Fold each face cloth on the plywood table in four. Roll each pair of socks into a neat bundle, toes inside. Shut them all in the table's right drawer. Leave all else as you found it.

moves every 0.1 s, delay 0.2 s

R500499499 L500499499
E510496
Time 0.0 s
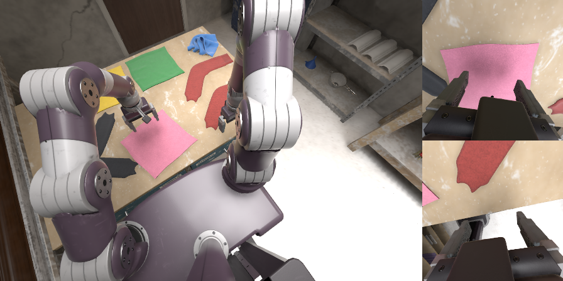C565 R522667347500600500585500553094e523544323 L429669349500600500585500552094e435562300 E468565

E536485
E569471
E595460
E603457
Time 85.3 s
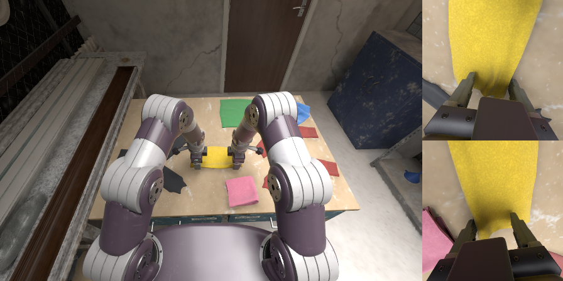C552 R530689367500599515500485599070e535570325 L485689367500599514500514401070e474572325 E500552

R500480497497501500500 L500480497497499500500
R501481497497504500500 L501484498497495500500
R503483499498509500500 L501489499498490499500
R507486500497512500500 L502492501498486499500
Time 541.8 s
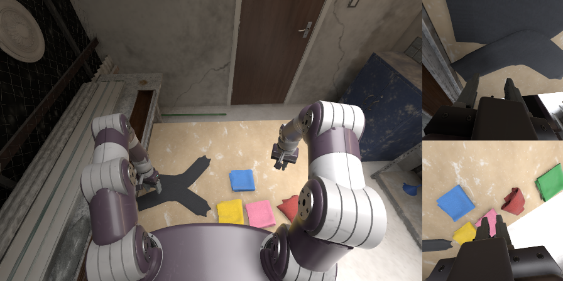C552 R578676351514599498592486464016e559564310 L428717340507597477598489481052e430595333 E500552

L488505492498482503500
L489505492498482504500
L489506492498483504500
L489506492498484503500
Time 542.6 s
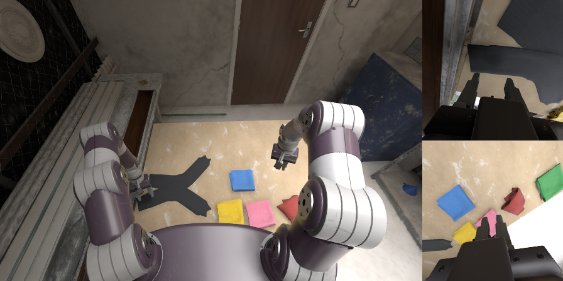C552 R578676351514599498592486464016e560564310 L418723334510596474595499532052e420601330 E500552

hold
hold
hold
L500503499
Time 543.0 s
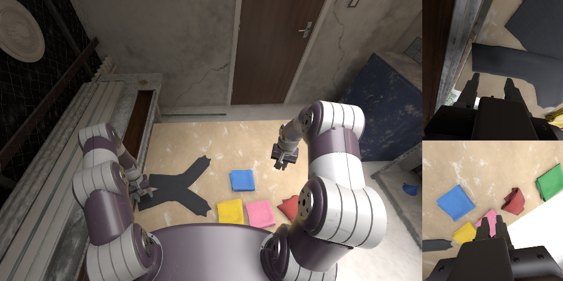C552 R578676351514599498592486464016e560564310 L417723334510596475593500537052e419601330 E500552

L500507499
L500510499
L500513499
L501515499
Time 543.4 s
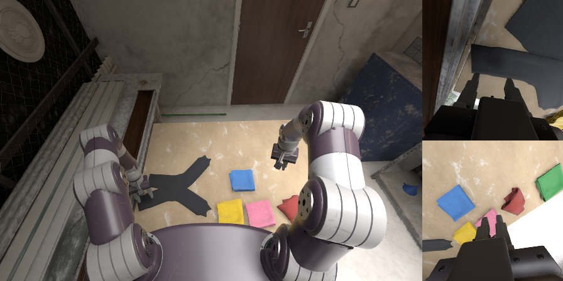C552 R578676351514599498592486464016e560564310 L417726334510596475593500537052e419603330 E500552

L501514499
L500514500
L500514499
L500511499
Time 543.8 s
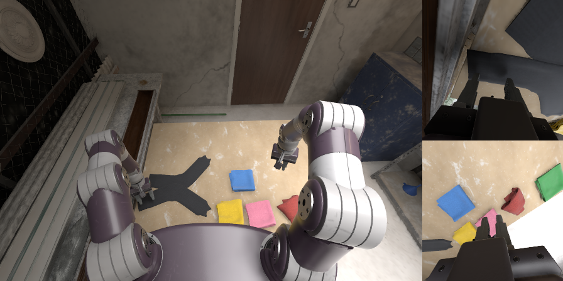C552 R578676351514599498592486464016e560565310 L417732334510596474593500537052e419609330 E500552

L500508500
hold
hold
L500501499
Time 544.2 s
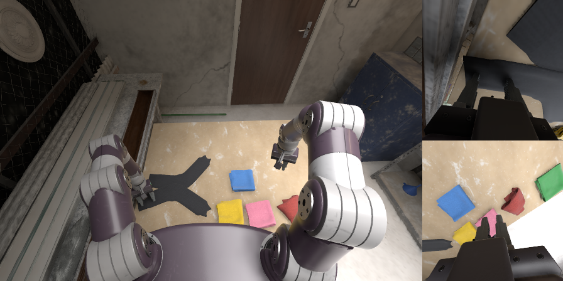C552 R578676351514599498592486464016e560565310 L417737334510596474593500537052e419615330 E500552

hold
L501501499500500500490
L503501500500500500490
L506501501500500500496
L505501501
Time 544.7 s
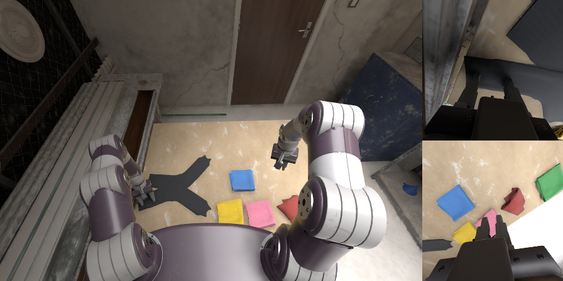C552 R578676351514599498592486464016e559565310 L417737334510596475593500537042e419615330 E500552

hold
hold
L504501500500500500490
L506501501500500500490
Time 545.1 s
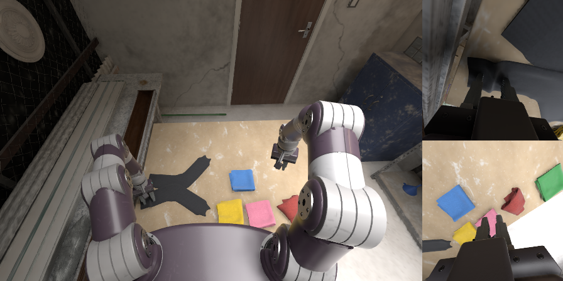C552 R578676351514599498592486464016e559565310 L418737335510596475593500537038e420615331 E500552

L505501501500500500496
hold
hold
hold
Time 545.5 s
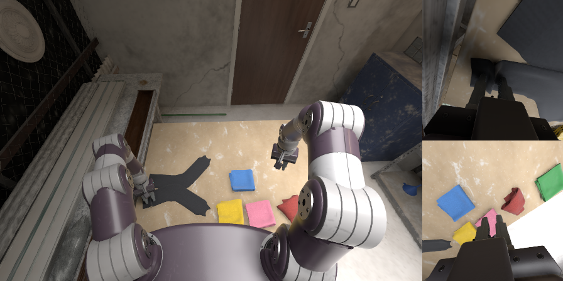C552 R578676351514599498592486464016e559565310 L420737335509596475593501537024e422615332 E500552

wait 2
L504501500500500499490
L507501501500500499490
L505501501500500500493
L502501500500500500493
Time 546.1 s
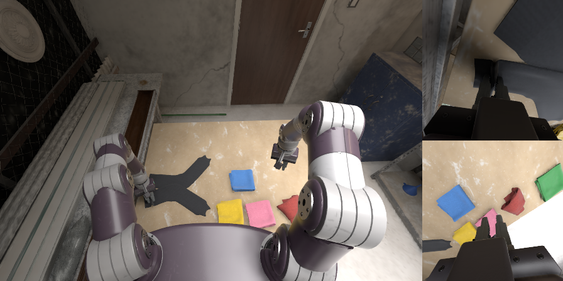C552 R578676351514599498592486464016e560565310 L421737336510596475593500536014e422615332 E500552

L501501499
hold
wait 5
L503496500
L506491502
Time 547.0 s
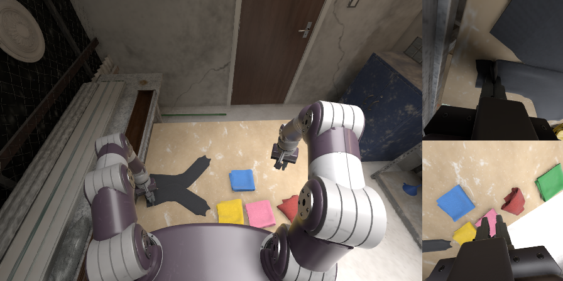C552 R578676351514599498592486464016e559565310 L422737336510596475593500536005e423615332 E500552

L510484504501500501500
L512479504502500501500
L513478505
L514478505501500500500
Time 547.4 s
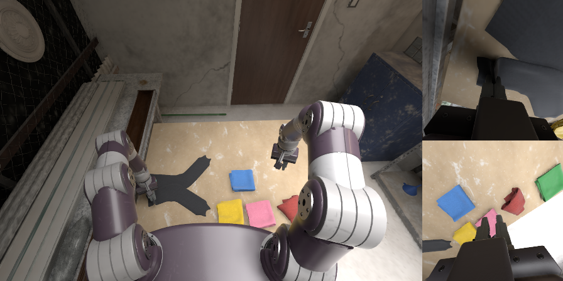C552 R579676351514599498592486464016e560564309 L424733337509596475593500536005e426611333 E500552

L514478505501500500500
L514479505501500500500
L514479504502501501500
L515480504
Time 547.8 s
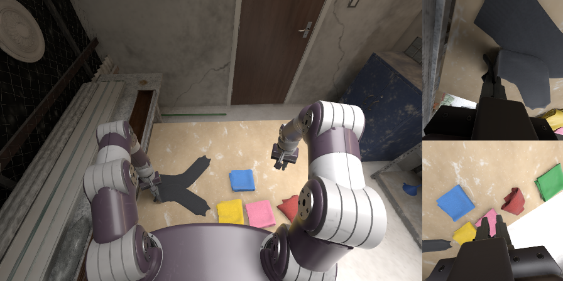C552 R578676351514599498592486464016e559564310 L430724340508597478593500536005e430601334 E500552

L516480505501501500500
L516480505501502500500
L516480504501502500500
L515480504502501501500
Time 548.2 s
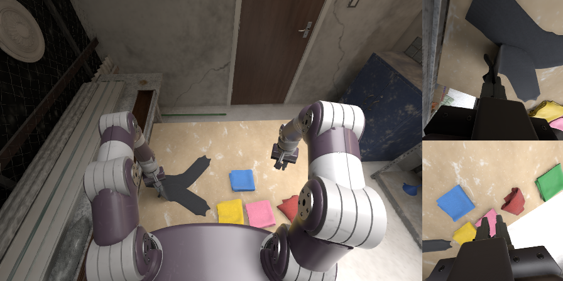C552 R578676351514599498592486464016e559564310 L437715342507598480594501535005e436592334 E500552

L515480503502501501500
L516480502
L515479502501502500500
L515479501501502500500
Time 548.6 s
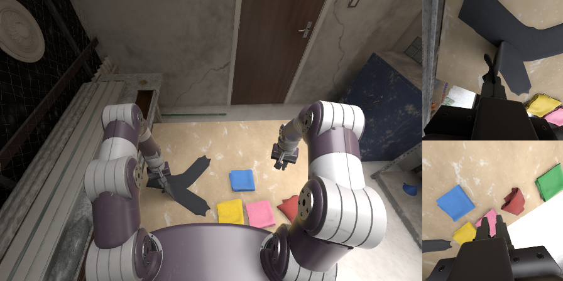C552 R578676351514599498592486464016e559564310 L443707344505598483594501533005e443584332 E500552

L515479500501502500500
L514478499501502501500
L514478499502502501500
L514478499502503500500
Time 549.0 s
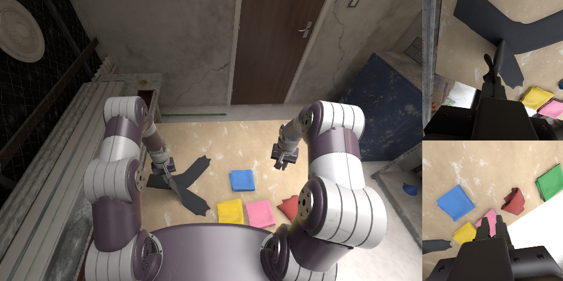C552 R578676351514599498592486464016e559564310 L450698345504599484595501530005e449576330 E500552

L514478499501503500500
L514479499501502500500
L514478499501502500500
L513478499501503501500
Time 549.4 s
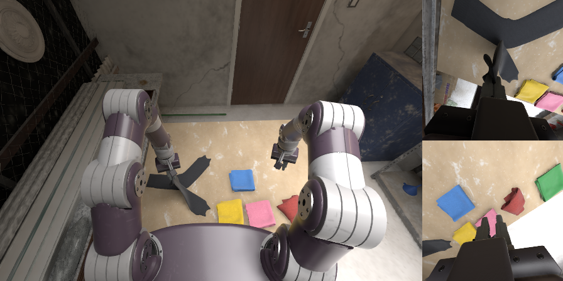C552 R578676351514599498592486464016e559565310 L456688345502599487596502527005e454567325 E500552

L513477499501503501500
L512477499501502500500
L511478500501502500500
L511477500501503500500
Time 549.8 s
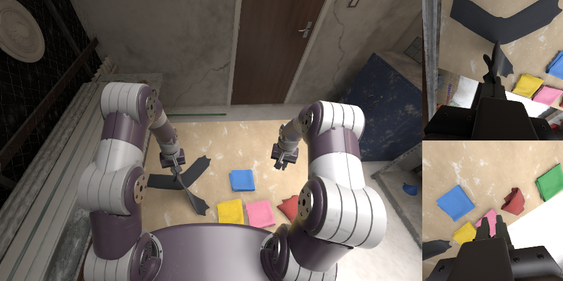C552 R578676351514599498592486464016e559565310 L463678345500599489597503523005e459559319 E500552

L511477501502504500500
L511476502502504500500
L510476503502503499500
L510476505502503499500
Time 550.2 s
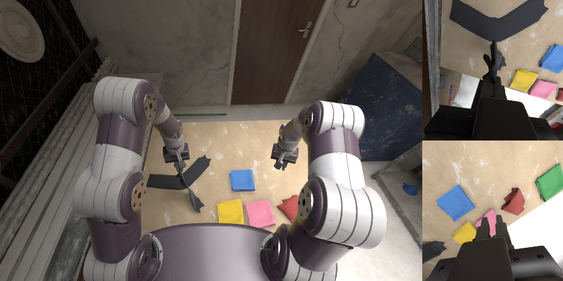C552 R578676351514599498592486464016e559565310 L468669345499600492598502519005e461553313 E500552

L509476506502504500500
L509476506502504500500
L509477507502504499500
L509478507502504499500
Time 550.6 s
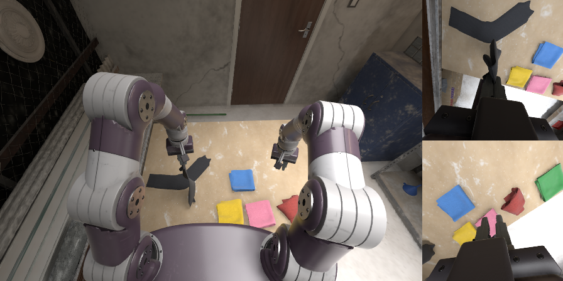C552 R578676351514599498592486464016e559565310 L472658348499600495599501514005e463547307 E500552

L508479509503504500500
L508480513505504500500
L508481515505504499500
L507482516505504499500
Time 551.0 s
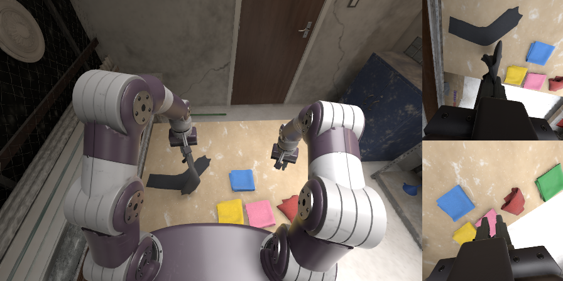C552 R578676351514599498592486464016e559565310 L476648352500600499600501508005e463544303 E500552

L505485515504503499500
L504490511503502500500
L502494505
hold
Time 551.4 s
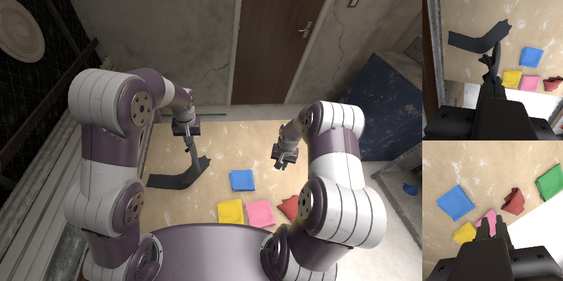C552 R578676351514599498592486464016e559565310 L480641359501600506600499502005e464543301 E500552

hold
hold
hold
hold
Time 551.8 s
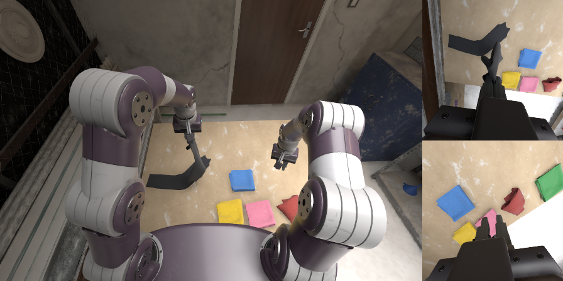C552 R578676351514599498592486464016e559565310 L480640360500600507600499501005e464543301 E500552

hold
hold
hold
hold
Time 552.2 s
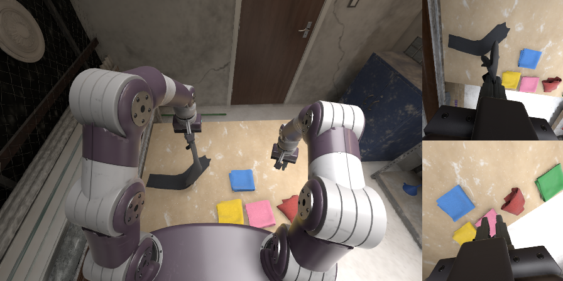C552 R578676351514599498592486464016e559565310 L480640360500600507600499501005e464543301 E500552

hold
hold
hold
hold
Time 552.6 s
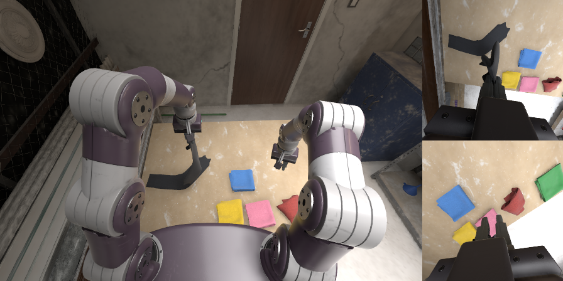C552 R578676351514599498592486464016e559565310 L480640360500600507600499501005e464543301 E500552

hold
hold
hold
hold
